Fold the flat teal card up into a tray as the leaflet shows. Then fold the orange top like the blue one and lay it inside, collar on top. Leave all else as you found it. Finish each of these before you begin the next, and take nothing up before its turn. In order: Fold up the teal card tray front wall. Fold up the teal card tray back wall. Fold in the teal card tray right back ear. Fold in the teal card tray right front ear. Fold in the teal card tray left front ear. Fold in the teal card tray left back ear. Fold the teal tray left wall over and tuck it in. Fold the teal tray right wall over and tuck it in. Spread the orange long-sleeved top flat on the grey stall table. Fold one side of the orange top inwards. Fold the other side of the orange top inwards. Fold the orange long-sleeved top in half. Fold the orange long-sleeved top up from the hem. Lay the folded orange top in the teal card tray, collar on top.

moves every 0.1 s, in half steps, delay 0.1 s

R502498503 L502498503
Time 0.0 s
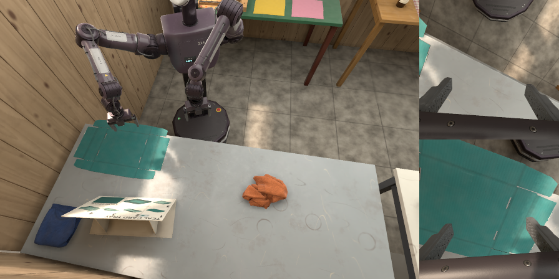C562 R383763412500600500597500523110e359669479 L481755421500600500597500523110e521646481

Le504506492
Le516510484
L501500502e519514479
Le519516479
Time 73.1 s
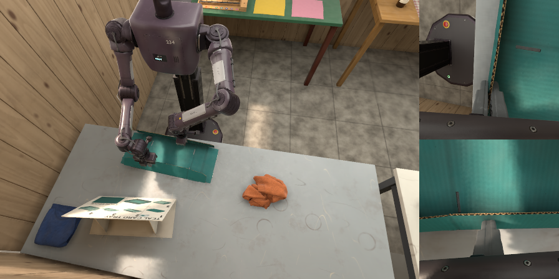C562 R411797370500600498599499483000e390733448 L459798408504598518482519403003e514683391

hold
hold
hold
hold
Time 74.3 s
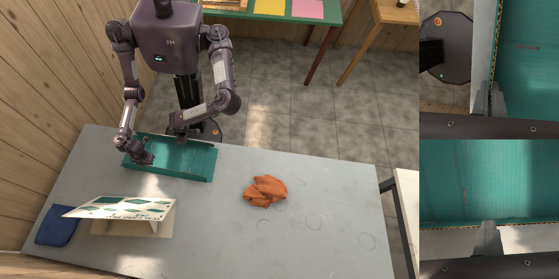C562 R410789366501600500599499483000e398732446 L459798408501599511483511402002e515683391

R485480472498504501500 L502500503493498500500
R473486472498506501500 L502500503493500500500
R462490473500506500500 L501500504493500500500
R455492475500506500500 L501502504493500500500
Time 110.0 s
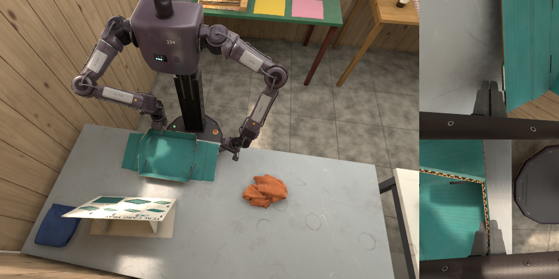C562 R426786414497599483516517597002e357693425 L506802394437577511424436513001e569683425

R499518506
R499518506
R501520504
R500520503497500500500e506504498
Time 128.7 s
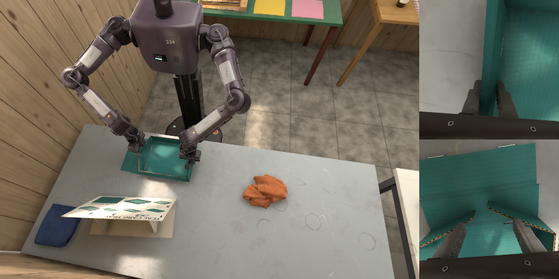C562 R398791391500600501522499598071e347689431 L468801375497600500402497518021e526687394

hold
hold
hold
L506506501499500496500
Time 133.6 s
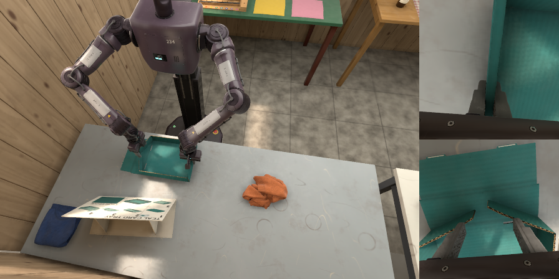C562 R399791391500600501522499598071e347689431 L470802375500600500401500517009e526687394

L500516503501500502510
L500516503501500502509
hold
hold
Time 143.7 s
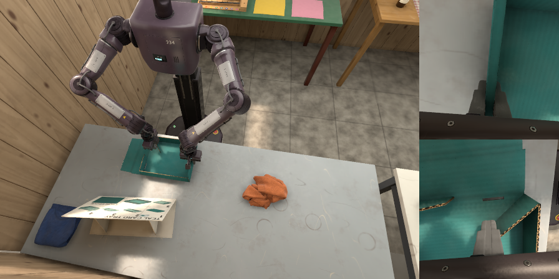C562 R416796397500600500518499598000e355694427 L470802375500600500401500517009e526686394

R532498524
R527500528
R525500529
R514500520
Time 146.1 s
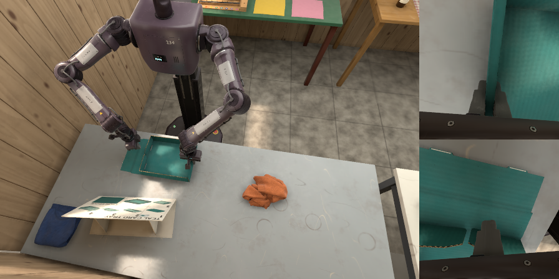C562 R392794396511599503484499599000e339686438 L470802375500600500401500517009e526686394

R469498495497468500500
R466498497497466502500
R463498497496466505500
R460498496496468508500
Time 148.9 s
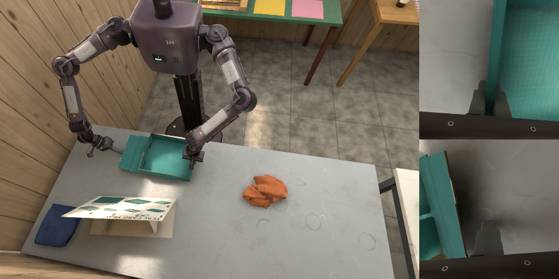C562 R365802393563577490425564513000e331688452 L471802375489599502402489517009e533686396

hold
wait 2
R504498502
hold
hold
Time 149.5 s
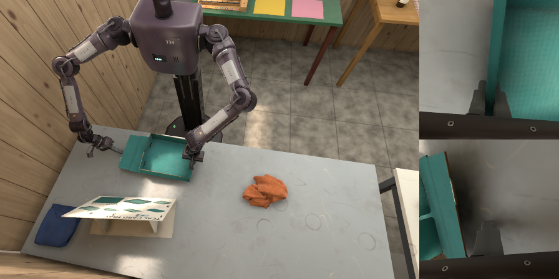C562 R365802393563577489424564513000e331688452 L471801375489599502402489517009e533686396

hold
R510498500
R516498498
R519498499
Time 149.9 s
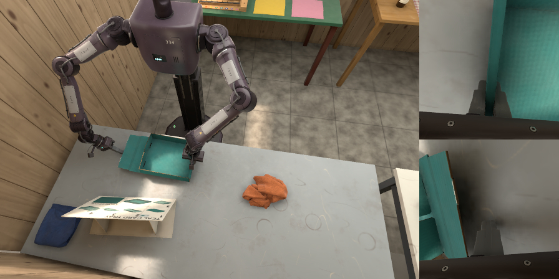C562 R366802393563577489424564513000e331688452 L471801375489599502402489517009e533686396

R519498499
R520498498
R520498498
R519498499
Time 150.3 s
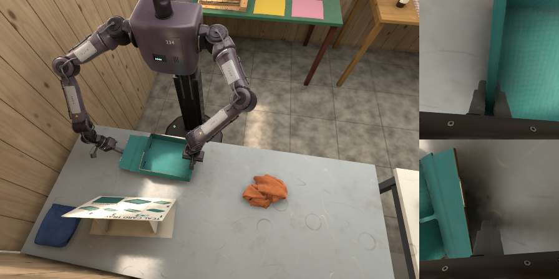C562 R370802392563577489424564513000e332688452 L471801375489599502402489517009e533686396

R517498500
L501500502500500500500
R504498502 L501500502499500496500
L501498502498500494500
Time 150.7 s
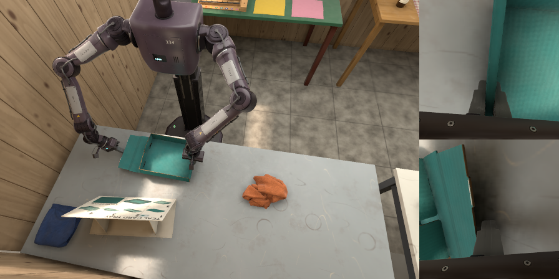C562 R373802391563577489424564513000e332688451 L471802375490599502402490517009e533686396

L500498500498500494500
L500498500498500494500
L501498502499500491500
L501500502499500491500
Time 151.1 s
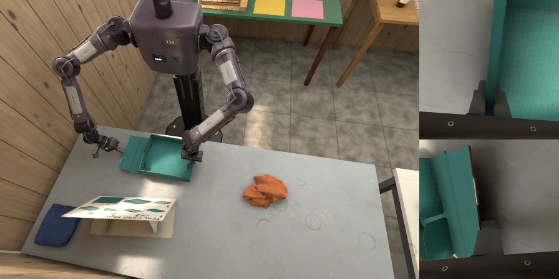C562 R373802392563577489424564513000e332688451 L470802375495600500402495517009e530686395

R503496500 L501500502498500494500
R506488501501500504500 L502498503498500494500
R508476501503500510500 L502498503500500493500
R508472501502500513500 L501500502498500494500
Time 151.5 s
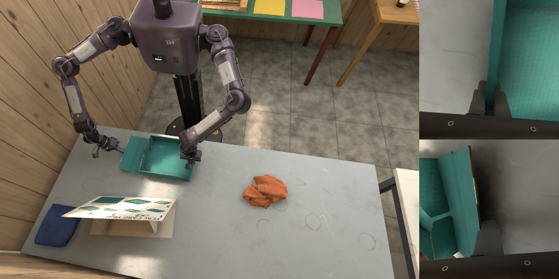C562 R373801391561578490423562514000e332688452 L470801375500600500401500517009e527686394

R509472499502500513510e497472492
R510472500503500518507 L504500502499500496500
R512470499503500522509
R513470501505500524500
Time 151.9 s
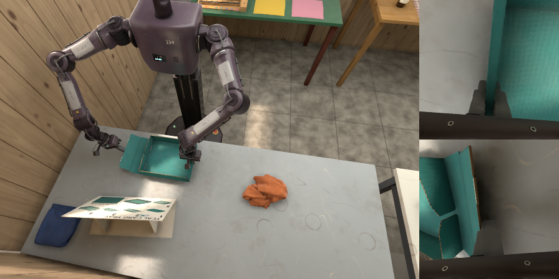C562 R375795391551586491416551515000e330681452 L470802375501600500401501517009e526686394

R512470499505500524516
R512472499506500525500
R513474501506500525512
R513474501506498525500
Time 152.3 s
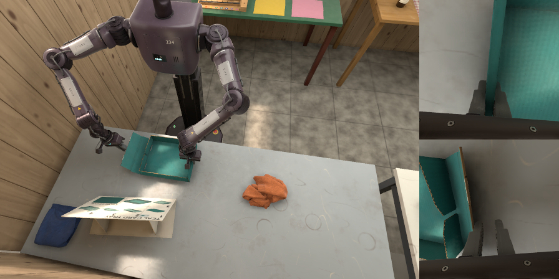C562 R376789391533594494407534517024e330676450 L470802375502600500401502517009e525686394

R514474500506498525513
R516474498503500525500
R520474498503500522512
R523476498504500519500
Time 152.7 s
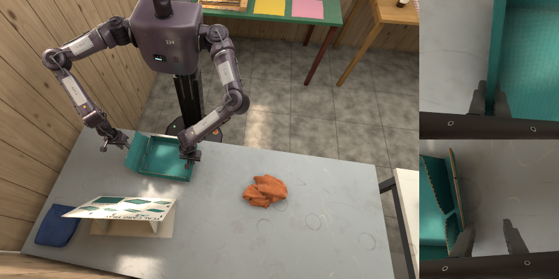C562 R379783390515599497403515517048e333672444 L470802375502600500402502517009e525686394

R525478497504500519505
R525482497503500515500
R528486498501500509505
R529488499502500506500
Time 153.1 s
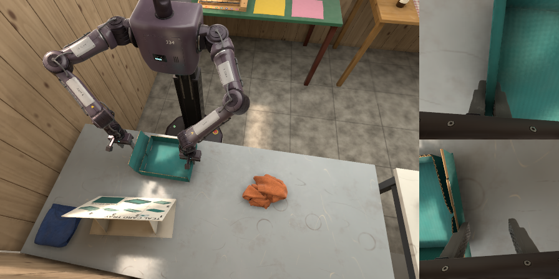C562 R384779389503600500402503517063e338670436 L470802375502600500401502517009e525686394

R526492499502500506500
R516496498
hold
hold
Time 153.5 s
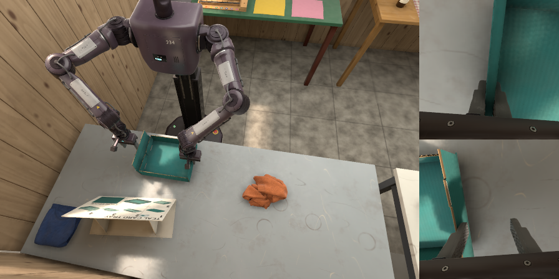C562 R388778389500600500402499517063e342670432 L470802375502600500402502517009e525686394

hold
R510496500
R519496499
R522496499
R522496499
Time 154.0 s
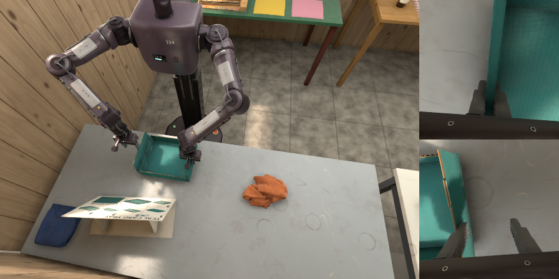C562 R390777388500600500401500517063e343670431 L470802375502600500402502517009e525686394

R523496498e519498482
R523498498
R523500498
R523502498
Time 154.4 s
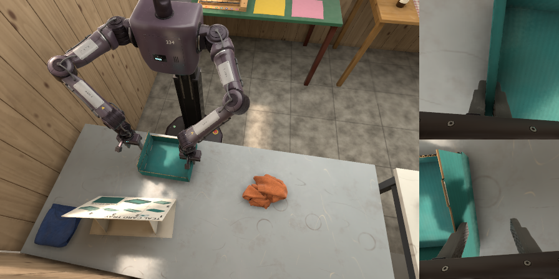C562 R395777388499600501401499517063e346670428 L470802375502600500402502517009e525686394

R523504498
R525508497
R526510499
R526514499
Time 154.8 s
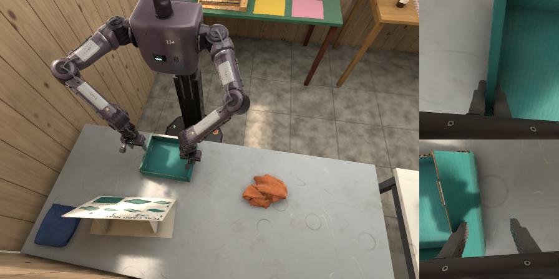C562 R399778387499600501402499517062e349671425 L470802375501600500402501517009e525686394

R525516497
R522516497
R519518499
R517520500
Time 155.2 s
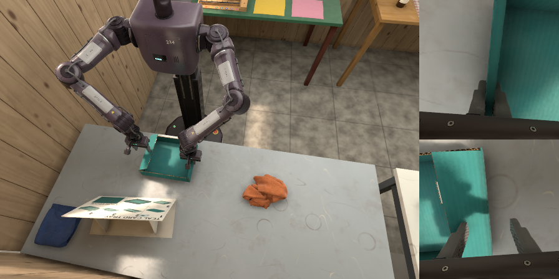C562 R403782386499600501402499517062e353674423 L471802375502600500402502517009e525686394

R516522501
R513522501
R510522500
R506522501
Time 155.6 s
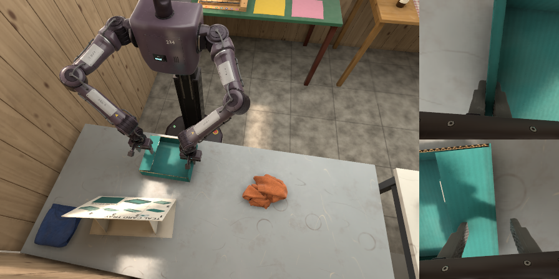C562 R406786386499600500402499517062e356677421 L471802375501600500402502517009e525686394

R501522502
R500522503
R498522504
R495520503
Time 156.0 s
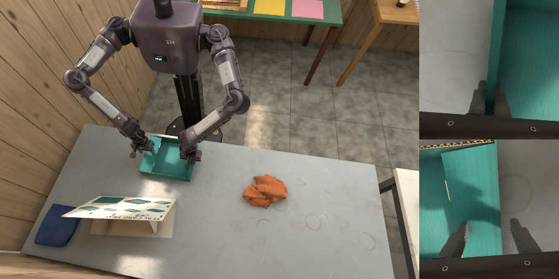C562 R407791385500600500401500517063e357680421 L471802375501600500402502517009e525686394

R495514503
hold
hold
R500508503500500500488
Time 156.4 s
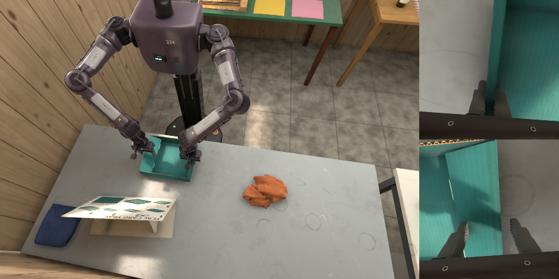C562 R407793385500600500401500517063e358681421 L470802375501600500402502517009e525686394

R502514503500500500481
R501518504
R496518505501500502480
R495516503
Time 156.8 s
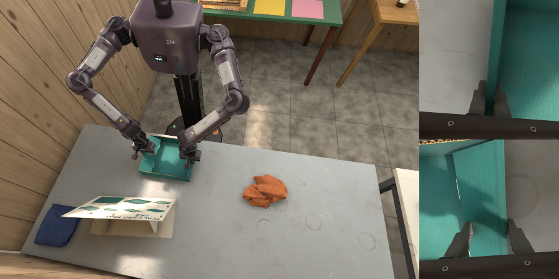C562 R408795385500600500401500517045e359682421 L470802375502600500402502517009e525686394

R500518503500500500490
R498520504
R501518504502500499494
R499516506
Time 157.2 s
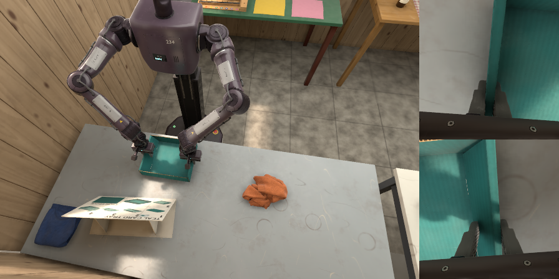C562 R406798385499600500402499517031e359684421 L470802375501600500402501517009e525686394

R501514504499500498493
R499514506
R498516504499500496490
R496516505500500493500
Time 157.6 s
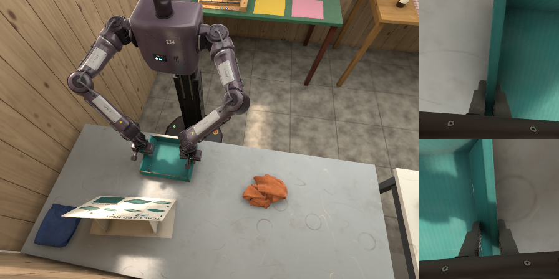C562 R406799386500600500401500517024e359684421 L471802375502600500402502517009e525686394

R496516505499500496490
R496516505499500496490
R496514505499500496490
R495514506499500496490e498502501
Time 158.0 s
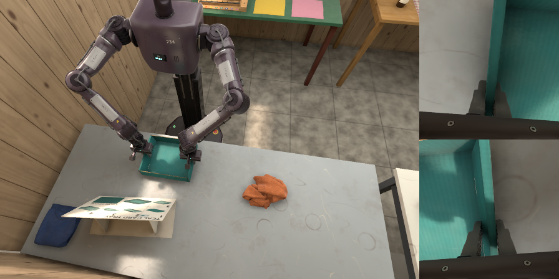C562 R405799386505600499402505517019e355684423 L471802375502600500402502517009e525687394

R495514506500500497491
R496514505501500502491
R496514505502500506492
R495514506501500509500
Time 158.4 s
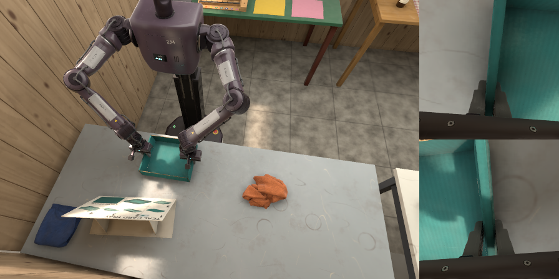C562 R405799386507600499402508517016e354683424 L471802375502600500401502517009e525687394

R493514505503500510500
R496514505504500512500
R496514505504500512500
hold
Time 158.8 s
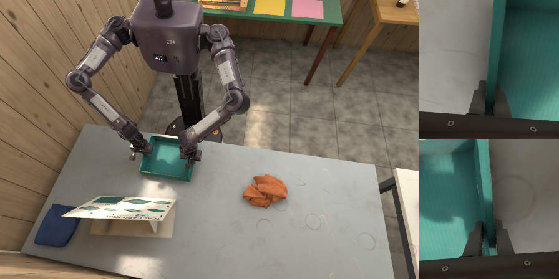C562 R405799386503600500402503517017e357683422 L471802375501600500401502517009e525687394

hold
hold
R496510505501500502500
R496508505500500500500
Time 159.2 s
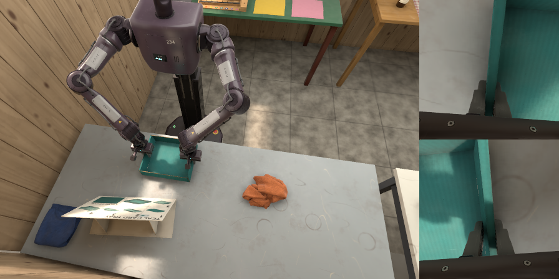C562 R405799386501600500401501517016e358683421 L471802375501600500401502517009e525687394

R498506504502500499500
R498504504500500497500
R501502504499500496500
R502500503499500496500
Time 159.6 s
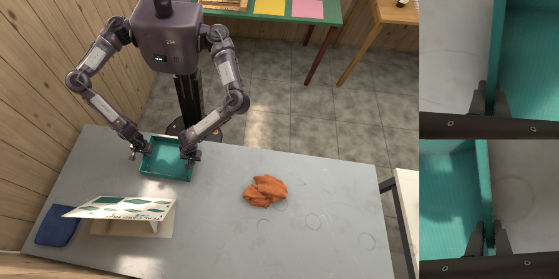C562 R405799386504600500402504517013e356683422 L471802375501600500402502517009e525687394

R504498502498500494500
R504498502498500494490
hold
hold
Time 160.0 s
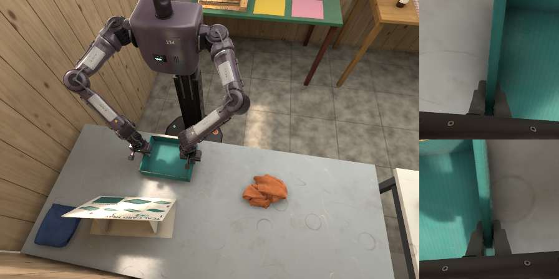C562 R404799386506600499402506517012e355683423 L471802375502600500402502517009e525686394

R506496501
hold
hold
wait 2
R504496502500500500500
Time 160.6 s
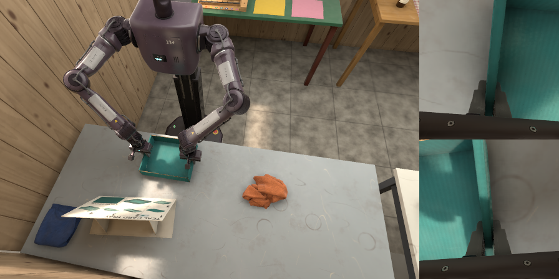C562 R404799386506600499402506518011e355683423 L471802375502600500402502517009e525686394

R504496502501500502500
R501498502501498504500
R501498502502498506500
R500498500500500507500
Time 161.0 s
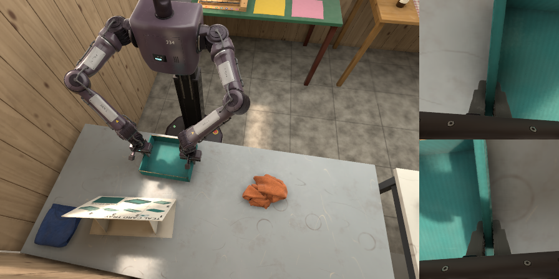C562 R404799386503600500402503517010e356683423 L471802375502600500402502518009e525686394

R498496501500500507500
R498496501500500507500
R498498501501500509500
hold
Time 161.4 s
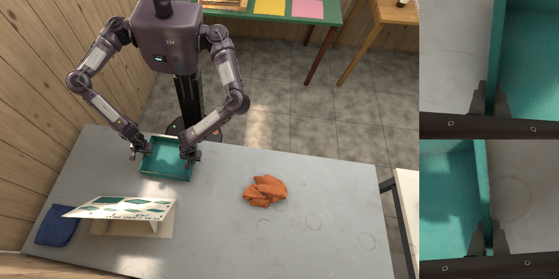C562 R404799386499600500402499517009e358683421 L470802375501600500402501517009e525686394

R500498503
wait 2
R500500503500500503505
R500502503
R500504503
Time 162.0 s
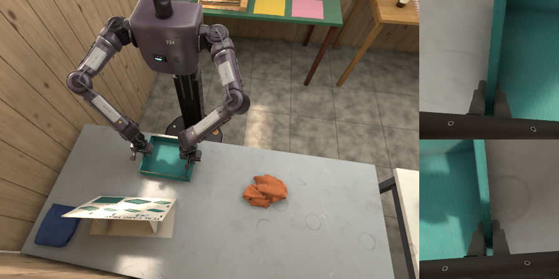C562 R404799386498600501402498517009e358683421 L470802375501600500402501517009e525686394

R500506503
R500508503
R500512503
R500514503
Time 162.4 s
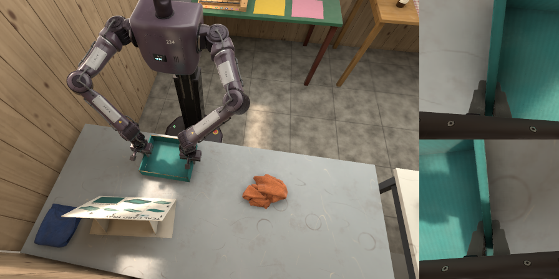C562 R404799386498600501402498517009e359683421 L470802375502600500402502517009e525686394

R500516503
R500518503
R500518503
R500518503501500502505
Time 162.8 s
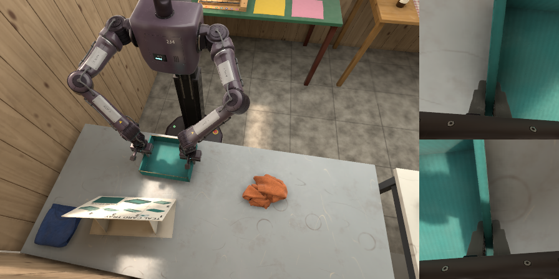C562 R404799386498600501402498517009e359684421 L470802375502600500402502517009e525687394

hold
hold
hold
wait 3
R500514503500500503510
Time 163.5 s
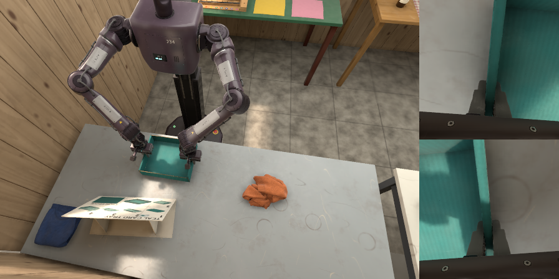C562 R404800386498600501402498517009e359684421 L470802375501600500402502517009e525687394

R501512502501500502508
R501498502500500500500
R500492503
R500490503
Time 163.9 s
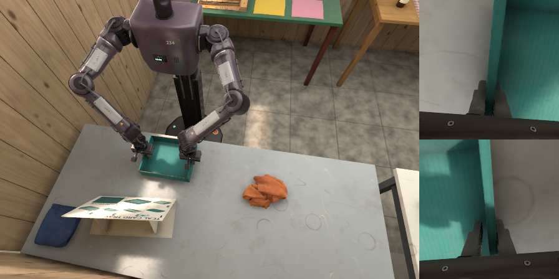C562 R404801386498600501402498517019e360685420 L470802375501600500402502518009e525686394

R500490503500500500507
R501492502
R501494502499500498500
hold
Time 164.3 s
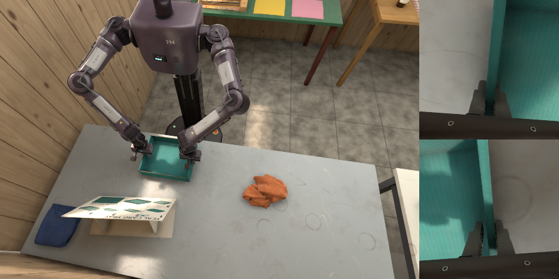C562 R404800386498600501402498517024e359684421 L470802375502600500402502517009e525686394

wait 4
R498500501
hold
hold
hold
L501500502499500498510
R500500503500500497500 L501500502500500500513
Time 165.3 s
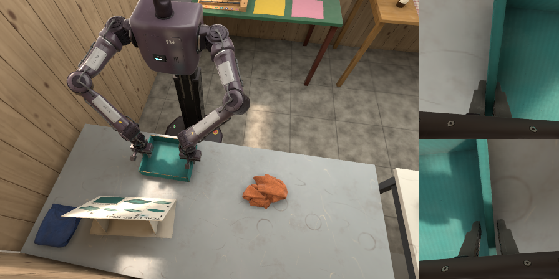C562 R404799386499600500402499517024e359684421 L470802375502600500402502517009e525686394

hold
R501496502 L501496502500500500500
R501486502 L501484502
R501474502 L501470502498500501505
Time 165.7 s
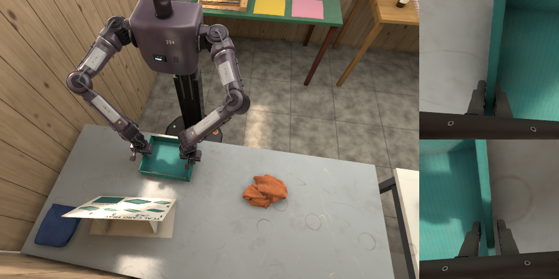C562 R404799386500600501402500517024e358684421 L470802375501600500402501517018e526686394

R500466503 L501464502
R500466503 L501460502
R500464503 L500458503
R500464503500502500496 L501460502502500499496
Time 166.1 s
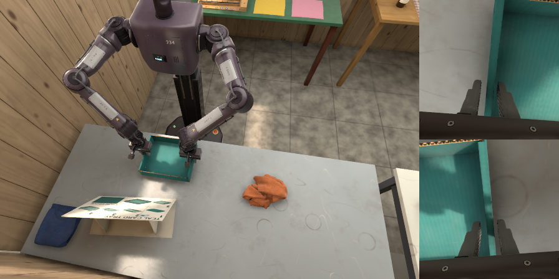C562 R404793386500600500402500517024e356680422 L470794375500600499402500517023e529682394

R500468500 L501462502
R500472503 L500468503
R500482503 L500480503
hold
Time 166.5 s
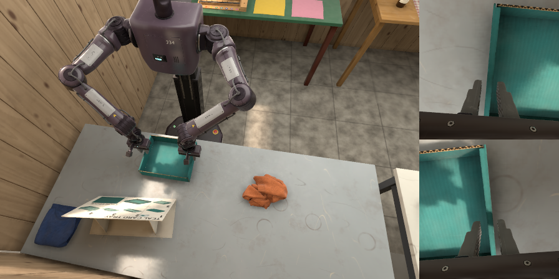C562 R404786386500600500402500518024e354676423 L470786375501600500402501517019e531678394

hold
R501500502500498500480 L500500500500500500481
hold
hold
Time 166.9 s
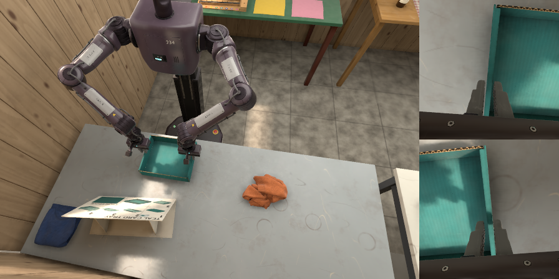C562 R404785386500600501402500518006e354676423 L470785375501600500402501517005e531678394

hold
hold
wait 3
R500502503 L500502503
R500506503 L500506503
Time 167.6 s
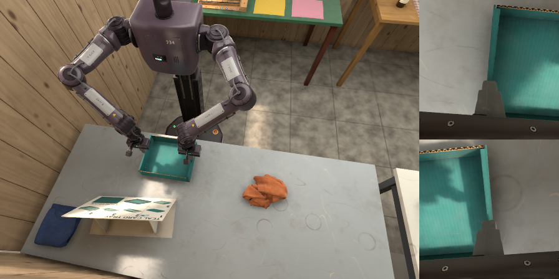C562 R404785386500600501402500517000e354676423 L470785375501600500402501517000e531678394

R500510503 L501508502
R498510501 L501510502
R500510500 L502510503
R501510502 L501510504
